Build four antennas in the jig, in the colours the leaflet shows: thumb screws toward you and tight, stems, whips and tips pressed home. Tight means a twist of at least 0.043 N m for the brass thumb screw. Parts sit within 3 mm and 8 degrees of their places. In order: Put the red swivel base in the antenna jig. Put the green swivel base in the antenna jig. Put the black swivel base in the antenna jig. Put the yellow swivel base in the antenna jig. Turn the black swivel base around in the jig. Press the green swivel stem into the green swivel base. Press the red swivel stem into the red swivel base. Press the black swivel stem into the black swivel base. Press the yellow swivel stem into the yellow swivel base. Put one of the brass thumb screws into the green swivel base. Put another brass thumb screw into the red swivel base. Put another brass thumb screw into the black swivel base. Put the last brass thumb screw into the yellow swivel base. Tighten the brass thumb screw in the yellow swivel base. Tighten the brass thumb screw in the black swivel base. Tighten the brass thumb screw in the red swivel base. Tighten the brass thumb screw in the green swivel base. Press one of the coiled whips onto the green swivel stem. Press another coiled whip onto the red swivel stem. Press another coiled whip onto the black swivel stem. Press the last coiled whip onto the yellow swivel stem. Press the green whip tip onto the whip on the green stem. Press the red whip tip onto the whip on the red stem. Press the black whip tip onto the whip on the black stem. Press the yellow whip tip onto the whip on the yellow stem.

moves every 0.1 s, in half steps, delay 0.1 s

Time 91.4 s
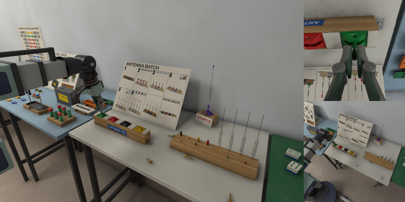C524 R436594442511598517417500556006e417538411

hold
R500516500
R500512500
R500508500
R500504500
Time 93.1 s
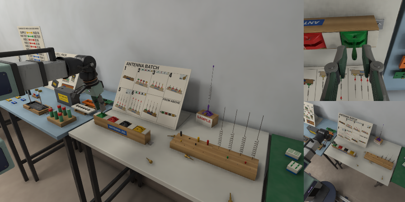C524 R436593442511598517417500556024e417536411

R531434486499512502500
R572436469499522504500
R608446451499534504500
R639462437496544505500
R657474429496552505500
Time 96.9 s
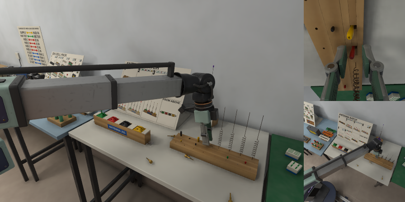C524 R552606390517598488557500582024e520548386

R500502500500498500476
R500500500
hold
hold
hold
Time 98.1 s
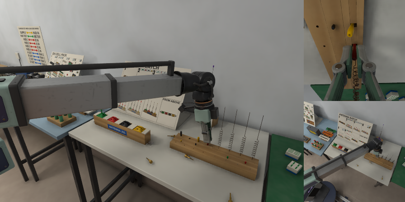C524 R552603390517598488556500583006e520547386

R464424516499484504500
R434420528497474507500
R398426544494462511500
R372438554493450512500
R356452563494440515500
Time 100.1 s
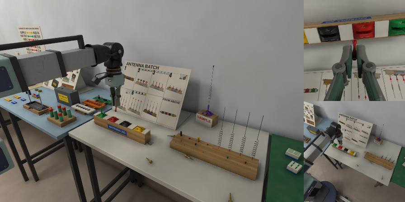C524 R456585432497600494420501560006e444528416

R485536505
hold
hold
hold
hold
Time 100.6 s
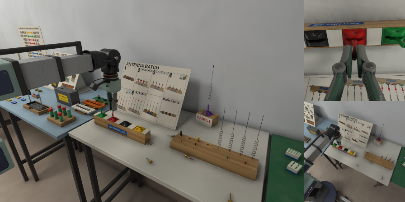C524 R453590433497600494417501556006e440533417

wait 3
R500502500499498502500
R500506500
R502512501497498501500
R502514501498498499500
R501512503
R503508503
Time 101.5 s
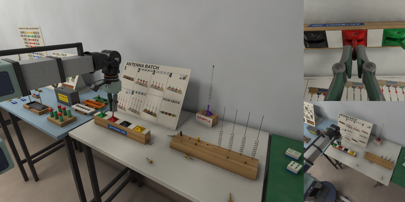C524 R454592433496600493417501555006e440535417

R501502503506500496500
R499500497514500490500
R496500494520500486500
R493500491526500482500
R493502491526500482500
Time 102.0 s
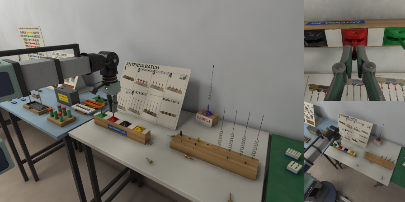C524 R453592433502600501417501555006e437535412

R493504491525500484500
R493506491523500485500
R495510492518500487500
R496512494
R499514497
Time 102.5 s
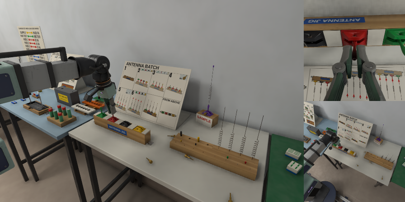C524 R452593431511598515417501556006e431537404

R500514500
R500514500
R500518500
R500520500
hold
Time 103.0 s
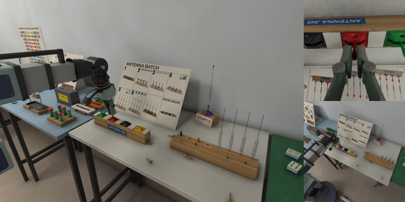C524 R452595431513598517417501556006e429538402

R500516500
R500510500
R500506500
R500502500
hold
R500502500
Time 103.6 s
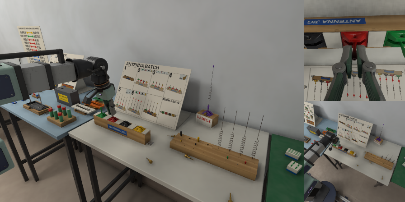C524 R452594431513598516417501556006e429538402

hold
hold
R500502500499500502517
hold
hold
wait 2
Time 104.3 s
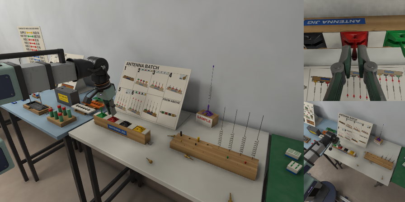C524 R452595431512598516417501556024e430538402

hold
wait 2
R500482500
R502464501500502500508
R510442497499508502500
R527430491499518502500
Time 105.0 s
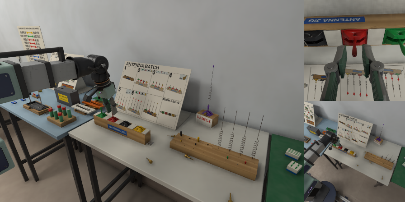C524 R452590431512598516417501556032e430535402

R566432478499534504500
R605442465498552506500
R639462455496572505500
R658480449496586505500
R668496446497598503500
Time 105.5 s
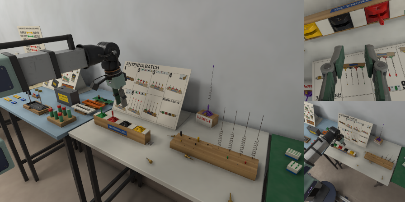C524 R468580426513599511437499578032e441526402

R671508443497606503500
R671516443496610499500
R671522443497610497500
R669532444496606494500
R664540445498600493500
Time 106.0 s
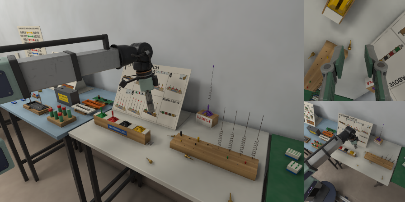C524 R504583414515599498509501600032e476528400

R652558449497588490500
R632570456499574491500
R594572467499552491500
R557566481500534494500
R525544490
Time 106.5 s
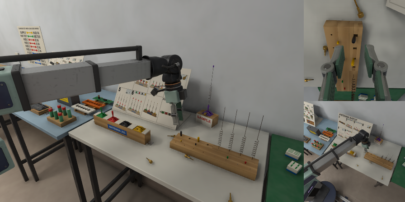C524 R528595406517598489553500585032e497539399

hold
hold
hold
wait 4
R500512500500500500492
R500524500
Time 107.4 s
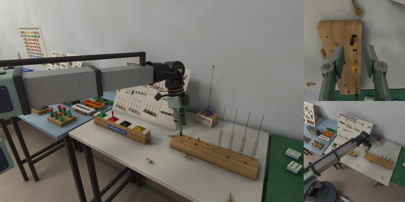C524 R529598406517598489556500583032e498541399

R499534502
R499536502
R500534500
R500530500
R500522500
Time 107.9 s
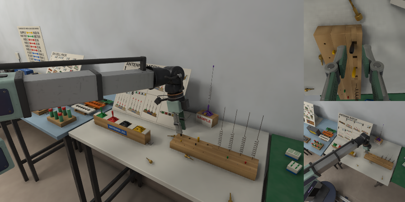C524 R529604406517598489556500583024e498547399

hold
hold
hold
R500500500500500500476
hold
hold
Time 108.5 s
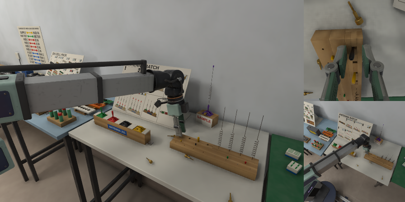C524 R529606406517598489556500583023e498548399

hold
hold
hold
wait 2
R500484500
R500468500
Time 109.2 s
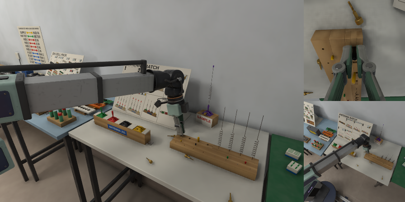C524 R529606406517598489556500583006e498548399

R498448499499496502500
R493434502499492502500
R471420508497474507500
R444410517494454511500
R408412527492430516500
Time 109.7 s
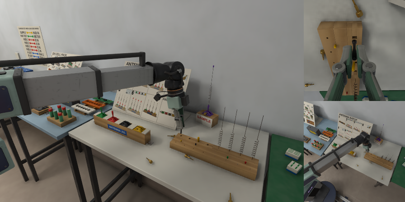C524 R527595407516598489550501587006e496537400

R378424533490410522500
R360440537490394526500
R350454539492384527500
R345466542496380528500
R343478543498380527500
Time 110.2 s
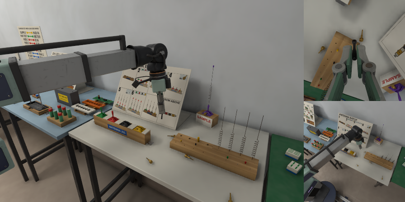C524 R503582413509599491489510599006e476526403

R343492543501386526500
R350508541502396524500
R376532534503414520500
R406550526503434514500
R445556515503458510500
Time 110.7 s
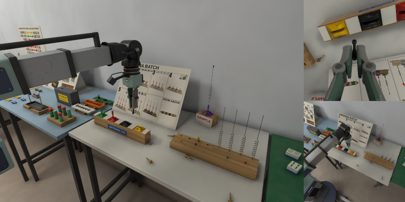C524 R477581420499600493430504571006e459526407

R471550508502476505500
R489534502
hold
hold
R500502500
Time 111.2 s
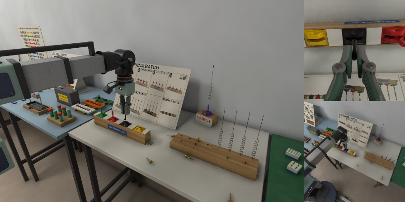C524 R470590422496600494417500556006e454533408

hold
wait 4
R500504500
R500508500499500502500
R500512500
R500512500499502502500
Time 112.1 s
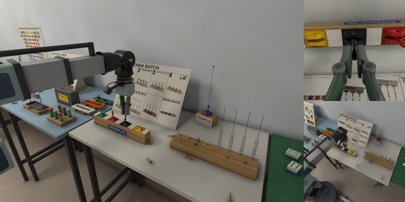C524 R470591422496600494417500556006e455534408

R502512501
R503508503
R503504503503500497500
R500500500512500492500
R496500494520500486500
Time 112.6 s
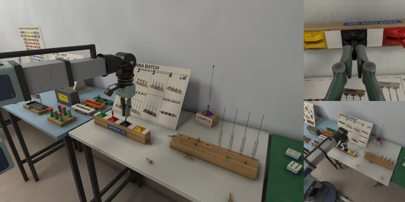C524 R470593423496600495418500557006e454535408

R493500491526500482500
R492502488529500481500
R493504489526500482500
R493506489523500485500
R495508492518500487500
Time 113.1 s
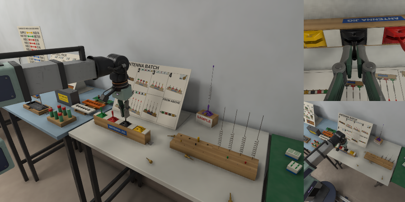C524 R469593421506599509418499557006e448536398

R498512495
R499514497
R500516500
R500516500
R500518500
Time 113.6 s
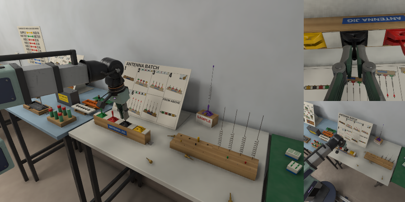C524 R468594420511598517418500557006e444538393

R500520500
hold
R500516500
R500512500
R500508500
R500504500
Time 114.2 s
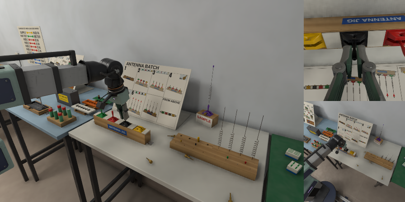C524 R468595420512598518418500557006e444538393

R500502500
hold
hold
R500500500500500500500
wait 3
R500500500500500500517
hold
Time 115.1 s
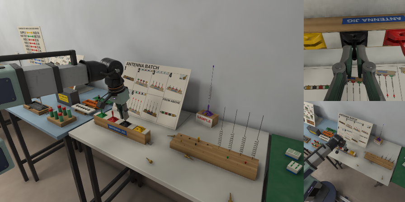C524 R468594420511598517418500557006e444538393

hold
hold
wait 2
R500484500499500502500
R503468499499500502508
R512444496499506502500
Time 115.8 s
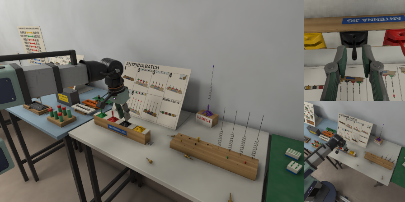C524 R468594420511598517418500557024e444538393

R527432491499516504500
R565432480497534503500
R603444466496552505500
R639462456495572507500
R658480449495586507500
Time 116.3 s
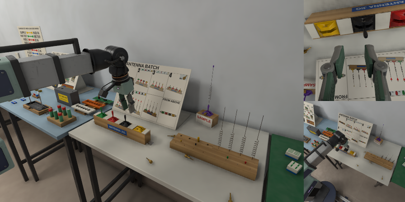C524 R478582417512598514429499571032e455527393

R668496446494598504500
R670508442495606502500
R670516442496608500500
R670522442497608497500
R669532444496606494500
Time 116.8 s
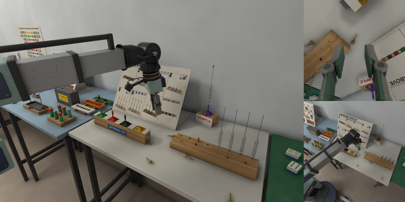C524 R510582406514599502488500599031e485527391

R666542446497600492500
R651558451497588492500
R632572456497572490500
R593572469498552493500
R554564482498534493500
